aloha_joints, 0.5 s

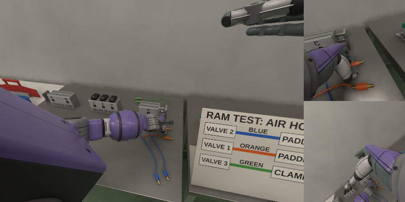R joints 97 26 -45 136 -129 75 -47, 355 102 573, 1 97 -23, 100 -1 -1, 96, tips 15 -12 123, 21 106 124, 4 106 125, -13 107 122. L joints 41 49 -47 85 16 -47 94, 537 327 -4, 25 -27 -93, -74 -67 0, 2, tips 18 -34 106, 19 -59 108, 6 -43 66, -10 -41 59. Torso joints 503. Base. Head 41 38. Camera 108 57 591, 60 52 -61, 66 -75 0
[0.708, 0.857, -0.821, 1.479, 0.285, -0.815, 1.634, 0.02, 0.018, -0.034, 0.106, 0.019, -0.059, 0.108, 0.006, -0.043, 0.066, -0.010, -0.041, 0.059, 1.692, 0.456, -0.780, 2.374, -2.246, 1.304, -0.822, 1.00, 0.015, -0.012, 0.123, 0.021, 0.106, 0.124, 0.004, 0.106, 0.125, -0.013, 0.107, 0.122, 0.503, 0.000, 0.000, 0.000, 0.719, 0.657]

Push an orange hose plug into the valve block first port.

[0.701, 0.897, -0.806, 1.556, 0.307, -0.861, 1.637, 0.00, 0.018, -0.038, 0.104, 0.020, -0.053, 0.106, 0.006, -0.044, 0.064, -0.010, -0.042, 0.056, 1.693, 0.456, -0.780, 2.374, -2.246, 1.304, -0.822, 1.00, 0.015, -0.012, 0.123, 0.021, 0.106, 0.124, 0.004, 0.106, 0.125, -0.013, 0.107, 0.122, 0.503, 0.000, 0.000, 0.000, 0.719, 0.657]
